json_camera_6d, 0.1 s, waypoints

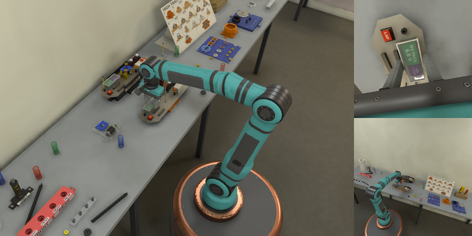R -124 -68 1724, -6 68 73, -86 -40 31, 42. Camera 2125, 6 -68 -73
{"arm": {"position": [-0.124, -0.068, 1.724], "rotation": [-0.506, 0.611, -0.610, -0.861, -0.405, 0.308], "gripper": 0.042}}

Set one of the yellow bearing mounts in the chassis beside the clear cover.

{"arm": {"position": [-0.123, -0.073, 1.718], "rotation": [-0.506, 0.610, -0.610, -0.861, -0.405, 0.308], "gripper": 0.042}}
